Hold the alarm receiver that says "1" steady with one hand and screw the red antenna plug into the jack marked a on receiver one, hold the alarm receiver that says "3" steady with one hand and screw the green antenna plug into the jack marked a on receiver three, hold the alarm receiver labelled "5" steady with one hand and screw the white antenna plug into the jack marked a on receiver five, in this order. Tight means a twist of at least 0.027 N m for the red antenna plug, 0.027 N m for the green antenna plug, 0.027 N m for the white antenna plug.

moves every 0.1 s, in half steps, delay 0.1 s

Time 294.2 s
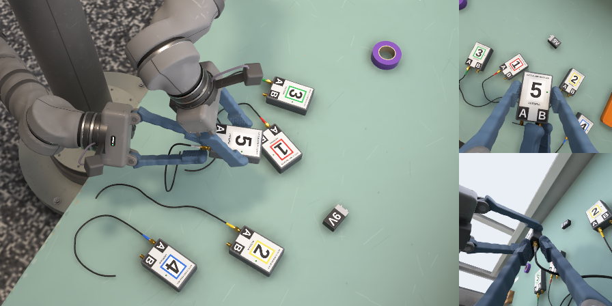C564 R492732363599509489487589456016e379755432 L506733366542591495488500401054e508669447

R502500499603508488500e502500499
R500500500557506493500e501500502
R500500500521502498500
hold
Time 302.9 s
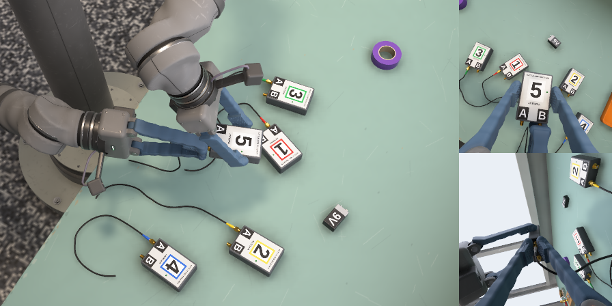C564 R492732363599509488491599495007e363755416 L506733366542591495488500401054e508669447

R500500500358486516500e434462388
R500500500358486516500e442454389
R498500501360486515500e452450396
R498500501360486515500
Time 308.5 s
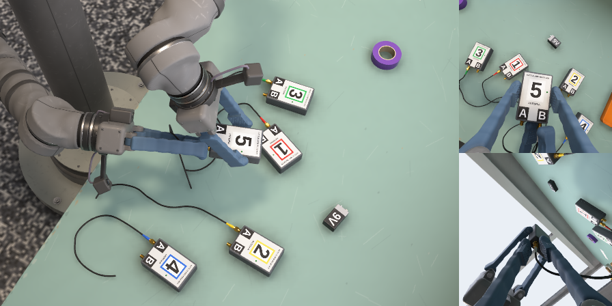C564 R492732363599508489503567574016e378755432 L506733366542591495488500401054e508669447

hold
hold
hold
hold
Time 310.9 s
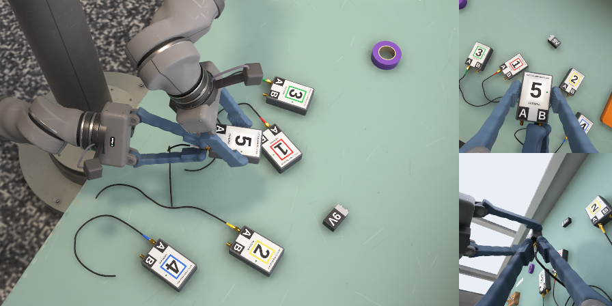C564 R492732363599509488486575436007e354751402 L506733366542591495488500401054e508669447

R498500501358488516500e467454419
R498500501360486515500e481470450
R498500501360486515500e490484474
R498500501358486516500e496492489
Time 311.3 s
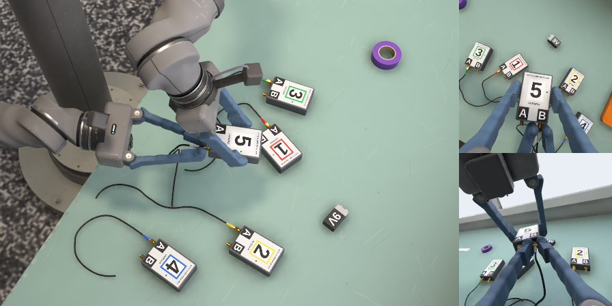C564 R492732363599508488489498401007e347744387 L506733366542591495488500401054e508669447

R498498501358488516500e499498496
R498498501358488516500e498500501
R498498501360488515500e498500501
R498500501360488515500e497498497
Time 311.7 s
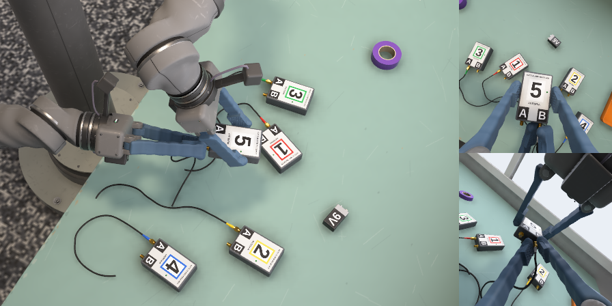C564 R492732363599509488499422437007e347743386 L506733366542591495488500401054e508669447

R498500501358488516500e497498497
R498500501358488516500e497498499
R498500501358488516500e499502503
R498500501360488515500e496494491
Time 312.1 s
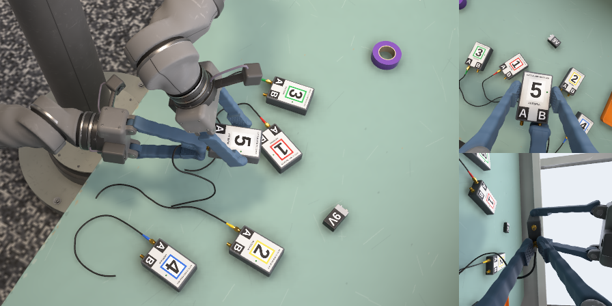C564 R492732363599508488511402518007e346743386 L506733366542591495488500401054e508669447

R498500501358488516500e490478469
R498500501385490514500e487472460
R498500501431494509500e491478471
Re497490486
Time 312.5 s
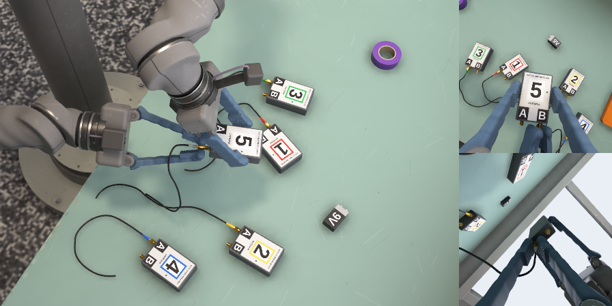C564 R491732363599508488514445582007e345740382 L506733366542591495488500401054e508669447

R500500500
hold
hold
R497498499
R496498500
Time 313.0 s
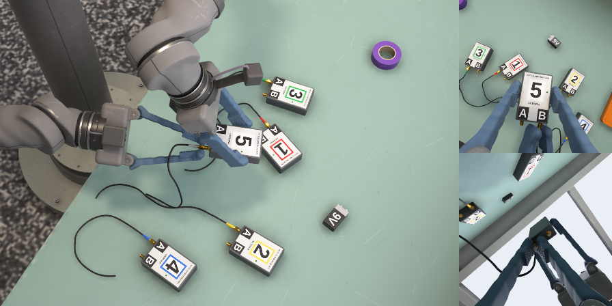C564 R491732363599509488515450586007e345739380 L506733366542591495488500401054e508669447

R494498500
R492498501
R493500505
R497500508
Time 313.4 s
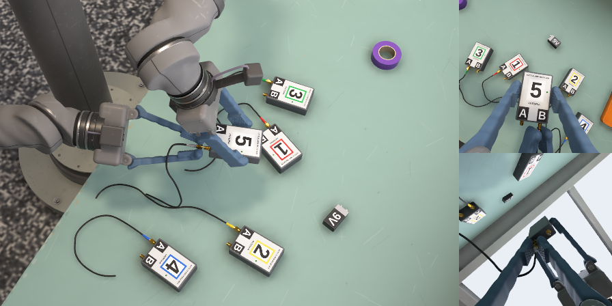C564 R490732363599509488515450585007e343739380 L506733366542591495488500401054e508669447

R499500515
R501500519
R501500525
R502498527
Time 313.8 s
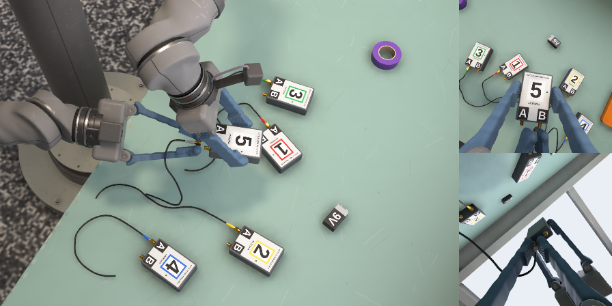C564 R490732366599509488515450585007e344740382 L506733366542591495488500401054e508669447

R504500526
R504500522
R504500516
R504500509
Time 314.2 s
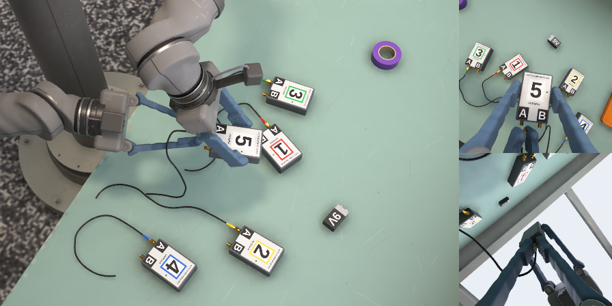C564 R491732370599509488515450585007e345743386 L506733366542591495488500401054e508669447

R506502504
R507502502
R507500502
R506500500
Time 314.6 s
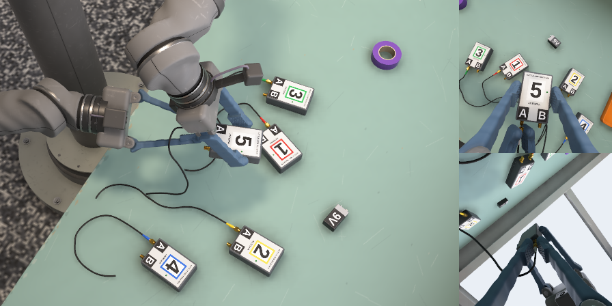C564 R492732371599509488515450585007e346743387 L506733366542591495488500401054e508669447

R506500500
R506500500
R506500500
R506500498
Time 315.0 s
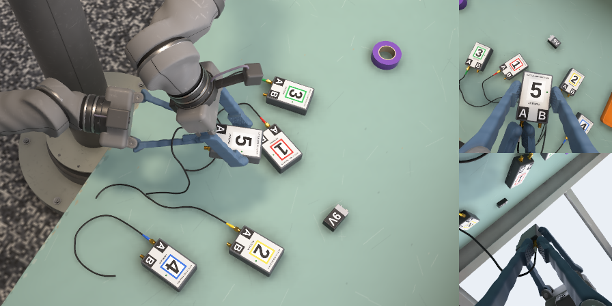C564 R493732371599509488515450585007e347743387 L506733366542591495488500401054e508669447

hold
R502500499
hold
hold
R502500499547504495500
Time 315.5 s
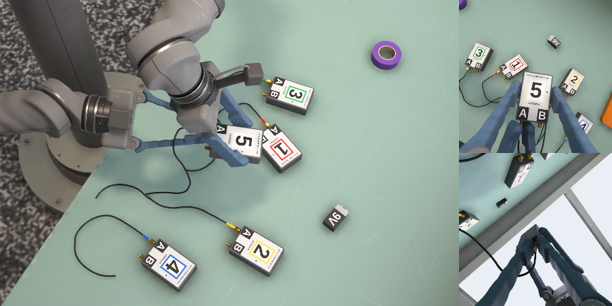C564 R493732371599509488514450585007e347743386 L507733366542591495488500401054e508669447

R502500499594508489500
R502500499631512484500e528544584
R502500499642512484500e536548600
R502500499644514483500e547546611
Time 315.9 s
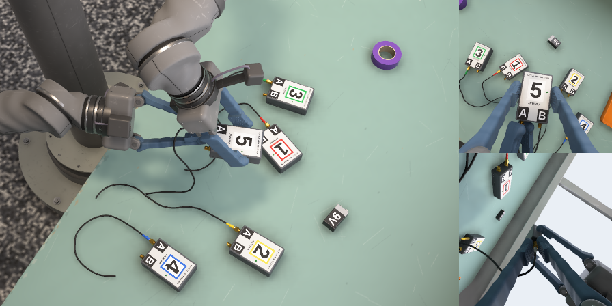C564 R493732371599509489513412546007e351749398 L507733366542591495488500401054e508669447

R502500499644514483500e555540616
R502500499642514484500e563534619
R502500499644514483500e572524620
R502500499644514483500e580516619
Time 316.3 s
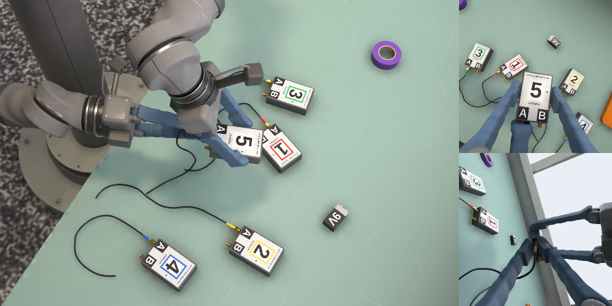C564 R493732371599509489506404473007e357754412 L507733366542591495488500401054e508669447

R502498499644514483500e585506615
R502500499644514483500e585496604
R502500499644514485500e565494574
R502500499644514485500e540494543
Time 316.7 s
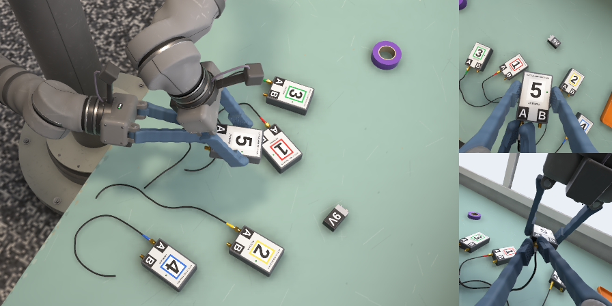C564 R493732371599508489492469405007e374756434 L507733365542591495488500401054e508669447

R502500499644514485500e515498518
R502500499644514483500e507498508
R502500499644512483500e500500500
R502500499642512484500e503500501
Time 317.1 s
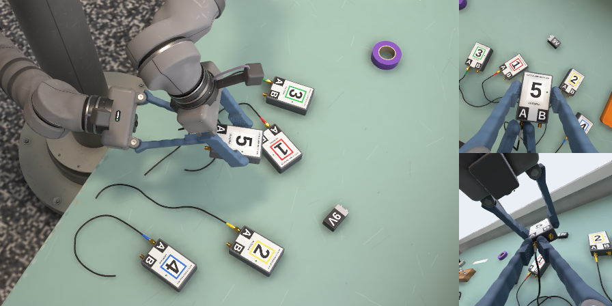C564 R493732371599508489486543411007e376755436 L507733365542591495488500401054e508669447

R502498499642512486500e501500497
R502498499644512485500e502500499
R502498499644512485500e503500501
R500500500644512485500e500500500
